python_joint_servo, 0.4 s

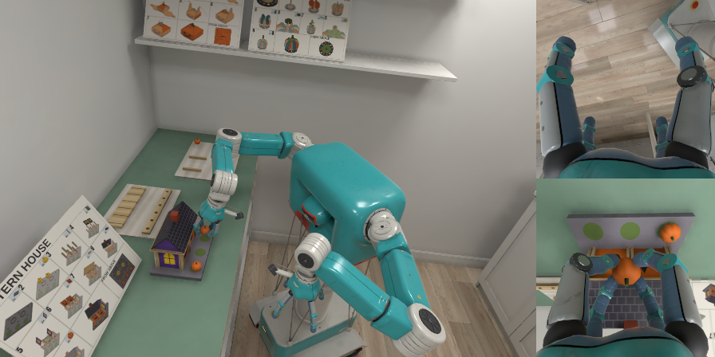R joints 102 29 -72 81 -96 98 -123, 529 -54 125, 24 -14 -96, 94 26 20, 28, tips 0 -20 122, 21 0 123, 0 21 123, -20 0 123. L joints 65 77 -33 120 -77 109 -31, 385 328 138, 0 0 -100, 0 -100 0, 126, tips 0 73 123, 73 0 123, 0 -73 123, -73 0 123. Torso joints 326. Base. Camera 768 744 934, -41 -71 -58, -89 44 10
right.servo_j([1.788, 0.514, -1.255, 1.407, -1.673, 1.707, -2.148])
right.gripper.move(0.028)
right.move_thumb(0.000, -0.020, 0.122)
right.move_index(0.021, 0.000, 0.123)
right.move_middle(0.000, 0.021, 0.123)
right.move_ring(-0.020, 0.000, 0.123)
left.servo_j([1.141, 1.349, -0.579, 2.089, -1.342, 1.909, -0.535])
left.gripper.move(0.126)
left.move_thumb(0.000, 0.073, 0.123)
left.move_index(0.073, 0.000, 0.123)
left.move_middle(0.000, -0.073, 0.123)
left.move_ring(-0.073, 0.000, 0.123)
torso.move(0.326)
base.move(0.000, 0.000, 0.000)

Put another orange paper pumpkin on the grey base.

right.servo_j([1.692, 0.451, -1.330, 1.398, -1.767, 1.596, -2.134])
right.gripper.move(0.013)
right.move_thumb(0.000, -0.013, 0.120)
right.move_index(0.010, 0.000, 0.118)
right.move_middle(0.000, 0.010, 0.118)
right.move_ring(-0.010, 0.000, 0.118)
left.servo_j([1.141, 1.350, -0.578, 2.089, -1.341, 1.909, -0.535])
base.move(0.000, 0.000, 0.001)
